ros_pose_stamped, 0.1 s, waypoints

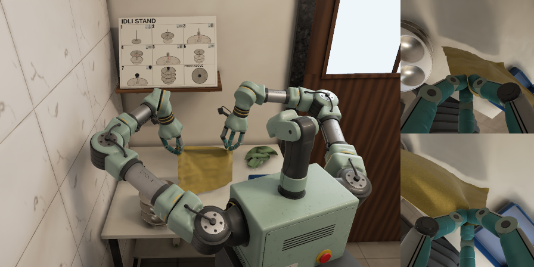R 509 -49 246, 10 23 -97, -5 -97 -24, 0, tips 0 -6 147, 6 2 146, -10 6 148. L 532 160 261, 7 -25 -97, 82 -53 20, 0, tips 0 8 148, 5 -4 149, -5 -5 148. Base. Camera -492 425 959, 81 -28 -51, -34 -94 -2
right_pose: {position: {x: 0.5094, y: -0.0488, z: 0.2461}, orientation: {x: -0.991, y: 0.032, z: -0.049, w: 0.119}}
right_gripper: {position: 0.0000}
right_thumb: {thumb_x: 0.0000, thumb_y: -0.0064, thumb_z: 0.1472}
right_index: {index_x: 0.0056, index_y: 0.0024, index_z: 0.1462}
right_middle: {middle_x: -0.0099, middle_y: 0.0059, middle_z: 0.1476}
left_pose: {position: {x: 0.5317, y: 0.1601, z: 0.2614}, orientation: {x: 0.876, y: 0.465, z: -0.027, w: 0.127}}
left_gripper: {position: 0.0000}
left_thumb: {thumb_x: 0.0000, thumb_y: 0.0085, thumb_z: 0.1479}
left_index: {index_x: 0.0054, index_y: -0.0039, index_z: 0.1487}
left_middle: {middle_x: -0.0050, middle_y: -0.0047, middle_z: 0.1482}
base: {forward: 0.0000, left: 0.0000, turn_left: 0.000}

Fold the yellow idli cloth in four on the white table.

right_pose: {position: {x: 0.5095, y: -0.0492, z: 0.2455}, orientation: {x: -0.991, y: 0.032, z: -0.049, w: 0.119}}
right_gripper: {position: 0.0054}
right_thumb: {thumb_x: 0.0000, thumb_y: 0.0088, thumb_z: 0.1383}
right_index: {index_x: -0.0106, index_y: -0.0064, index_z: 0.1349}
right_middle: {middle_x: 0.0095, middle_y: -0.0058, middle_z: 0.1353}
left_pose: {position: {x: 0.5314, y: 0.1604, z: 0.2617}, orientation: {x: 0.875, y: 0.466, z: -0.027, w: 0.127}}
left_gripper: {position: 0.0130}
left_thumb: {thumb_x: 0.0000, thumb_y: -0.0091, thumb_z: 0.1383}
left_index: {index_x: -0.0154, index_y: 0.0089, index_z: 0.1331}
left_middle: {middle_x: 0.0147, middle_y: 0.0081, middle_z: 0.1336}
base: {forward: -0.0001, left: -0.0002, turn_left: -0.001}
